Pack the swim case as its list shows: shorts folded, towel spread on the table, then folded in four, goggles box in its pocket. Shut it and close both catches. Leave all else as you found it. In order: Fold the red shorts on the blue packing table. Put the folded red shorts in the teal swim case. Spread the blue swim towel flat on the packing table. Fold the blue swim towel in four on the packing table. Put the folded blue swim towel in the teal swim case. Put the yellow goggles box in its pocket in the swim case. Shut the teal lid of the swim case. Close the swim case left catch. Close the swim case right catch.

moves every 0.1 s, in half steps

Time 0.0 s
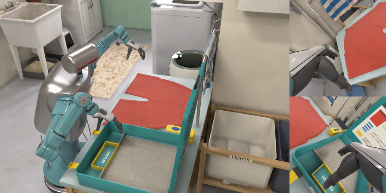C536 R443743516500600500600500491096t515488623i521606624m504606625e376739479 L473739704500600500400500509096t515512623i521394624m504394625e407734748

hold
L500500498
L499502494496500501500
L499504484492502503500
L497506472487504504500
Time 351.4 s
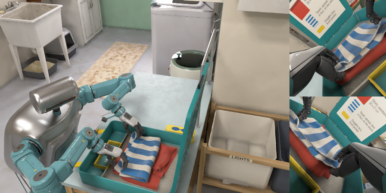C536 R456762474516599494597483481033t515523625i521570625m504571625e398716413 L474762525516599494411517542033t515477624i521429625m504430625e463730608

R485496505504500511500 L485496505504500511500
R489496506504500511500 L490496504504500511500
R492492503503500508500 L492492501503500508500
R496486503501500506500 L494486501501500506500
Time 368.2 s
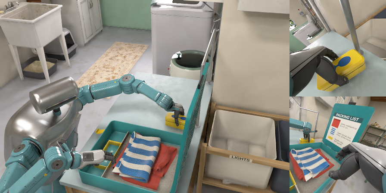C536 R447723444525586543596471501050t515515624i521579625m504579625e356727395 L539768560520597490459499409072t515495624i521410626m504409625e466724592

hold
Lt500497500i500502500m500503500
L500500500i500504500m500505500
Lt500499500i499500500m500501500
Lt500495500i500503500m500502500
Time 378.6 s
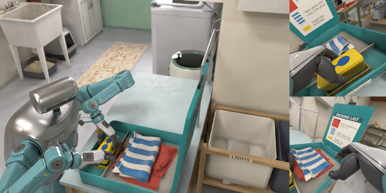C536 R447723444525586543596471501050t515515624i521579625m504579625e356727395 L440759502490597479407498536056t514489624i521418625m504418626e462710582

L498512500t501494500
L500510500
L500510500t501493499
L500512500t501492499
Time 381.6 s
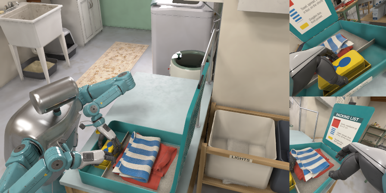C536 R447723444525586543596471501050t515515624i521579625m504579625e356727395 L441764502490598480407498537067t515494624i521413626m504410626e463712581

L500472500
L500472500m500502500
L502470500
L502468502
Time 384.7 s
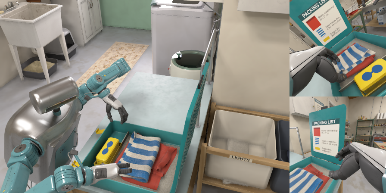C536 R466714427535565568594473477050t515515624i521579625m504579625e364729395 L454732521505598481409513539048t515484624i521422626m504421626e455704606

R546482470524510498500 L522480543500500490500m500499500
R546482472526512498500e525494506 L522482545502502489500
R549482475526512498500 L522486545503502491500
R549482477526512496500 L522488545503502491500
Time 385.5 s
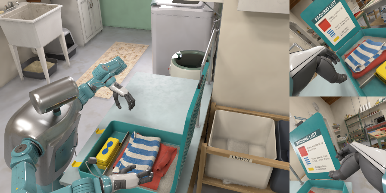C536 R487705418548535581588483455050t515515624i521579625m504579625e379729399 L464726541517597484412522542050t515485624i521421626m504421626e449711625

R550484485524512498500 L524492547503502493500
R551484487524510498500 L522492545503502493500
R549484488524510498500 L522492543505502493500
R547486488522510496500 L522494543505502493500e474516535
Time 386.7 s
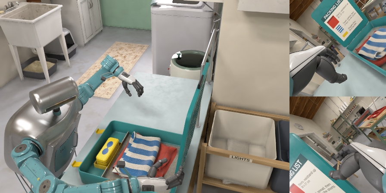C536 R514696413563498578578504437050t515515624i521579625m504579625e402727413 L476723565529595489417530547050t515485624i521421626m504421626e435723643

R514496498 L506500513502500498500
R504498499502502500500
hold
hold
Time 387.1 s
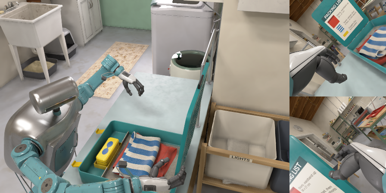C536 R515695413564496577577505437050t515515624i521579625m504579625e403726415 L476723567529595490417531547050t515485624i521421626m504421626e434724644

hold
R508502509
R513502518
R514502524
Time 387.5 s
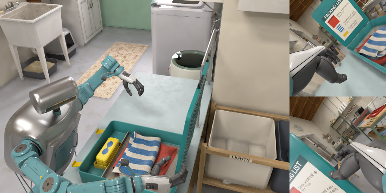C536 R517696415564496577577505437050t515515624i521579625m504579625e404726416 L476723567529595490417531547050t515485624i521421626m504421626e434724644

R514502522
R514500522
R514500524t500503501i500497500m500497500e505490507
R512500524t501503500i500499500m500499500
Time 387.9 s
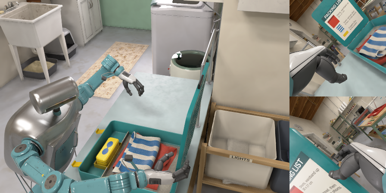C536 R520696420564496577577505437047t515516624i521578625m504578625e406725417 L476723567529595490417531547050t515485624i521421626m504421626e434724644

R512500524t501506500i500496500m500498500
R514502524t500504500i500496500m500496500
R514500524t500504500i500495500m500495500
R509500519t500503500i500495500m500495500
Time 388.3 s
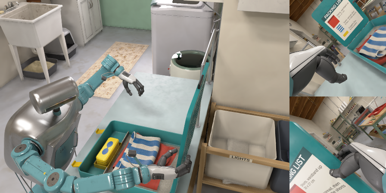C536 R523696425564496577577505437038t515521624i521573625m504574625e407725419 L476723567529595490417531547050t515485624i521421626m504421626e434724644

R506500511t500504500i500495500m500495500
R503500506i500496500m500495500
Rt500499500i500499500m500499500
Rt500504499i500497499m500498499
R500500500t500501500i500497500m500498500
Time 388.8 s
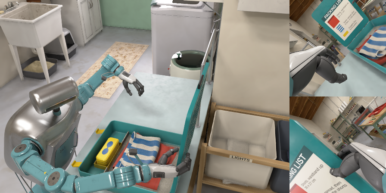C536 R523696426564496577577505437031t515523624i521569625m504570625e408725420 L476723566529595490417531547050t515485624i521421626m504421626e434724644

Rt500504500i500495500m500495500
Rt500503500
Rt500504500m500496500
Rt500501500i501500500m501500500
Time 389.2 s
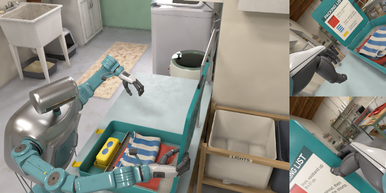C536 R523696426564496577577505437022t516528624i521564625m504565625e408725420 L476723566529595490417531547050t515485624i521421626m504421626e434724644

Rt500503500i500497500m500499500
Rt500501500i500499500
Ri500498500
Rt500506499i500497499m500497499
Rt499501500i500501500m500499500
hold
Rm500501501
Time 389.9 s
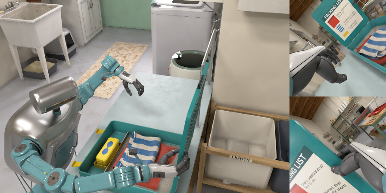C536 R523696426564496577577505437019t515530624i521563625m504563625e408725420 L476723566529595490417531547050t515485624i521421626m504421626e434724644

hold
Rm500501500
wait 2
R498500500
R494498503498500500500
R490496504496500499500
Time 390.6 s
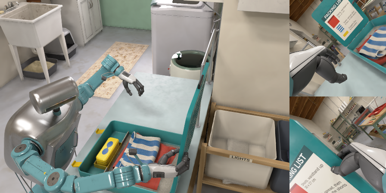C536 R523696427564497577577505437019t515530624i521564625m504564625e407725419 L476723566529595490417531547050t515485624i521421626m504421626e434724644

R489494504495498497500
R489496504495498497500
R489494504495498497500
R489494504495498497500
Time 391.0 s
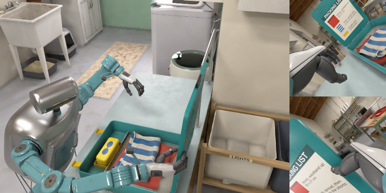C536 R520695427563498578578501437020t515530624i521565626m504564625e405725417 L476723566529595490417530547050t515485624i521421626m504421626e434724644

R489494504495498497500i500498500m500499500
R489496504
R489496504495500497500
R489496504495500497500i500498499
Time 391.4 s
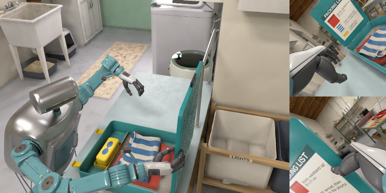C536 R518694428562499578578497438020t515530624i521564626m504564625e403725415 L476723566529595490417531547050t515485624i521421626m504421626e434724644

R489498506495498497500
R489498504495498497500i500498499
R489498504
R489496504496500499500
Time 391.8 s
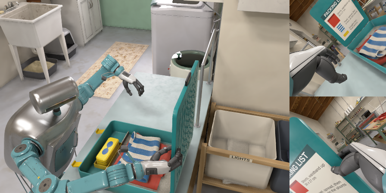C536 R516694429562500579579494438019t515530624i521564625m504564625e401726413 L476723566529595490417531547050t515485624i521421626m504421626e434724644

R489496504495498497500
R489496504495498497500
R489498504496498499500
R489498504495500497500
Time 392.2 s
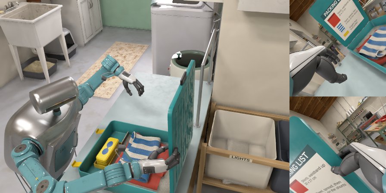C536 R514693430561502579579491439019t515530624i521564625m504564625e399726411 L476723566529595490417530547050t515485624i521421626m504421626e434724644

R489498504495500497500
R489500504i501499500
R492498503498498498500
hold
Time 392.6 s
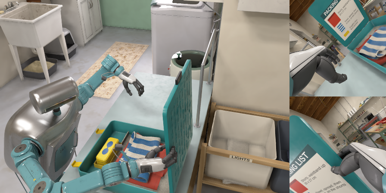C536 R511693431561503579579488440019t515530624i522564625m504564625e397726410 L476723566529595490417531547050t515485624i521421626m504421626e434724644

Ri500499500
hold
hold
R494500503498500498500i499499500
R489498506495500497500
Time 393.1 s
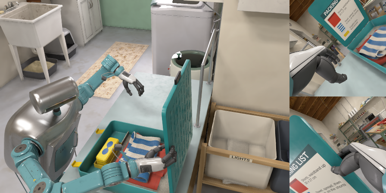C536 R511693431560503580579486440019t515530624i521564626m504564625e397726410 L476723566529595490417531547050t515485624i521421626m504421626e434724644

R483498507493500497500
R483498507493500497500
R481498507493500495500
R479498508493498495500
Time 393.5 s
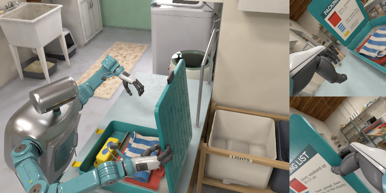C536 R507693432561505579579481441019t515530624i521563626m504564625e394726407 L476723566529595490417531547050t515485624i521421626m504421626e434724644

R477498508491498495500
R475500508491498493500i500500499
R473500511491498493500e471494485
R473500509489500494500e469492485
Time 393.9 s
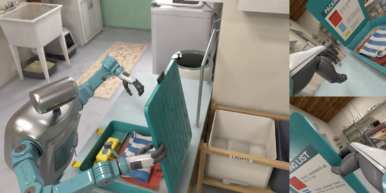C536 R502693434560508579578474444019t515530624i521563625m504564625e389726404 L476723566529595490417530547050t515485624i521421626m504421626e434724644

R471500511489500494500i500501500
R470502513489498494500
R468504512489498494500i500500501
R468504512489500494500
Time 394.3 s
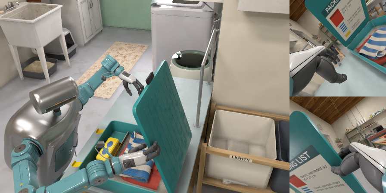C536 R495693437560512579577465446019t515530624i521564625m504564625e383726401 L476723566529595490417531547050t515485624i521421626m504421626e434724644

R468504514489500494500
R468506514489500494500
R466508512487500494500
R466508514487500494500
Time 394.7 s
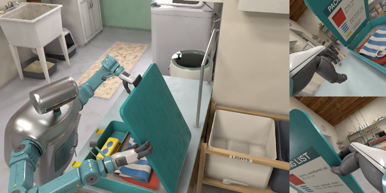C536 R488695439561516577575457450019t515529624i521564626m504564625e376725399 L476723566529595490417531547050t515485624i521421626m504421626e434724644

R466510514486500492500t501500500
R466510514488500492500t501501500e468494489
R466512514489500494500e466498492
R466512516487500494500
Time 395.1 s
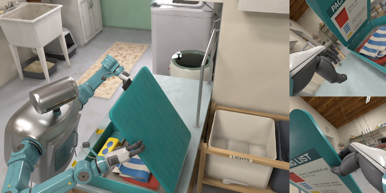C536 R481697442563520575572449453020t515529624i521564626m504564625e369724397 L476723567529595490417531547050t515485624i521421626m504421626e434724644

R468514516487500494500
R468516514489502494500t501502500
R468516514489502494500
R469516511489502494500
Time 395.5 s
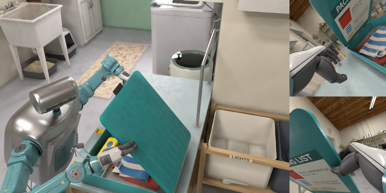C536 R474701444565523573569442457020t515529625i521564626m504564625e365730395 L476723566529595490417530547050t515485624i521421626m504421626e434724644

R471516511489502494500
R474516513489502494500t502503500
R475516510491502495500
R475516510491502495500
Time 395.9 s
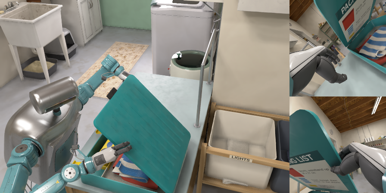C536 R469704447567526570566436461020t515529625i521564626m504564625e361734394 L476723566529595490417531547050t515485624i521421626m504421626e434724644

R477518510491502495500
R479516510491500495500t501503499
R479514508493500495500
R481512507493502495500
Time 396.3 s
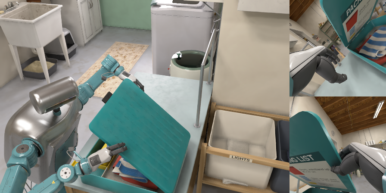C536 R464708448569528567563431464019t515530625i521564626m504564625e357737394 L476723567529595490417531547050t515485624i521421626m504421626e434724644

R485512507493502497500
R487510506t501503499
R492506503498500498500
hold
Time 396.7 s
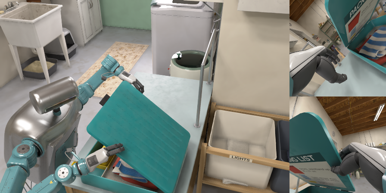C536 R462710449570529566562429465019t515530624i521564626m504564625e354739394 L476723566529595490417531547050t515485624i521421626m504421626e434724644

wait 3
R502500498 B499500500
R504500497 B498501500
R506500497 B497501500
R508500497 B496501500
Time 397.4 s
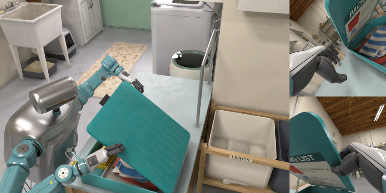C536 R462710449570529566562429465019t516530624i521564626m504564625e354739394 L476723567529595490417531547050t515485624i521421626m504421626e434724645

R507500493 B495501500
R509500492 B495502500
R513498492 B494502500
R514498489 B493502500
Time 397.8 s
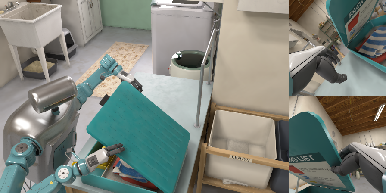C536 R462710449570529566562429466019t516529624i521564626m504564625e353739396 L474723568529595490417531547050t515485624i521421626m504421626e432724646

R514500487 B492503501
R516500487 B491503501
R518500487t500503499 B490503500
R518498487 B489503500
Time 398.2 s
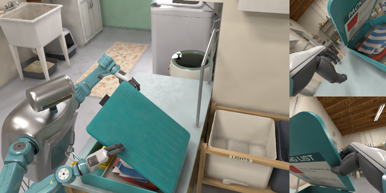C536 R462710449570529566562429466019t516529624i521564626m504564625e352738398 L470723571529595490417531547050t515485624i521421626m504421626e428724649

R520500486 B488504500
R522500484t500504500 B488504500
R521498482t500503500 B488504500
R523498482 B487504500
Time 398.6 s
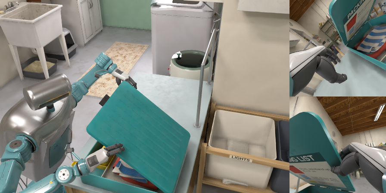C536 R462710449569528566562429466020t515529625i521564626m504564625e350736402 L466723574529595490417531547050t515485624i521421626m504421626e424724652

R525500481 B486504501
R525500481t500504499 B486504501
R527500481 B486504500
R527500481 B485505500
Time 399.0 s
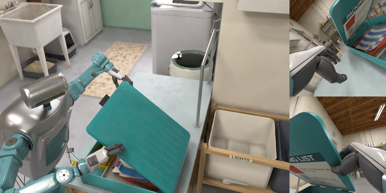C536 R462710449569529566562429466019t515530625i521564626m504564625e348733406 L461723578529595490417531547050t515485624i521421626m504421626e418724656

R527498479 B484505500
R529498479t501504499 B484505500
R529500479 B485505501
R528500477500502500500 B485505501
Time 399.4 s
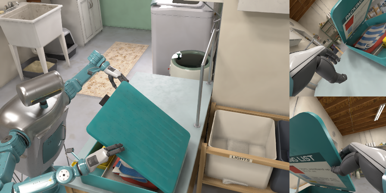C536 R462710449569528566562429466019t515530624i521564626m504564625e346728412 L455723583529595490417531547050t515485624i521421626m504421626e412724661

R529500479 B484505500
R529498479 B483505500
R529498479 B484505500
R529498479 B484505501
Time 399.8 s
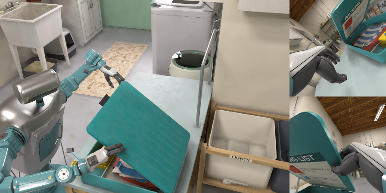C536 R462710449570529566562429466019t515530624i521564626m504564625e344725418 L448723588529595490417531547050t515485624i521421626m504421626e406724665

R528500477 B484505501
R529500479 B484505500
R529498481 B485505500
R527498479 B485505500
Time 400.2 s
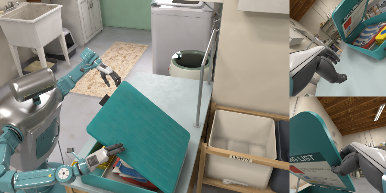C536 R462710449569529566562429466019t515530624i521564626m504564625e344722425 L443723592529595490417531547050t515485624i521421626m504421626e400724670

R527498479 B485504500
R525500481 B486504501
R525500481t501503500 B486504501
R525500481 B486504500
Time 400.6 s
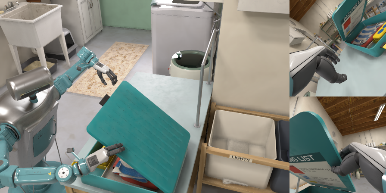C536 R463710449569529566562429466019t515530624i521564626m504564625e345720431 L437723596529595490417531547050t515485624i521421626m504421626e394724674

R524500484 B487504500
R522500484 B488504500
R522500484 B489504500
R520500486 B489504500
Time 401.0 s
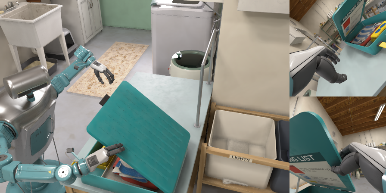C536 R462710449569529566562429466019t515530625i521564626m504564625e345720438 L432723600529595490417531547050t515485624i521421626m504421626e390724677

R520500486 B489503501
R518500487 B490503501
R516500489t501503499 B492503500
R515500491 B493503500
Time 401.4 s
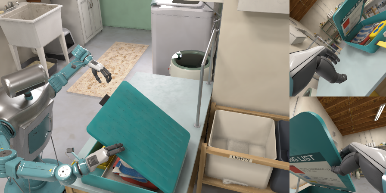C536 R462710449569529566562429466019t515530625i521564626m504564625e347720444 L429723603530595490417531547050t515485624i521421626m504421626e386724680

R513500492 B493502500
R513498494t501503499 B493501500
R511498494 B494501500
R509500494 B496502500
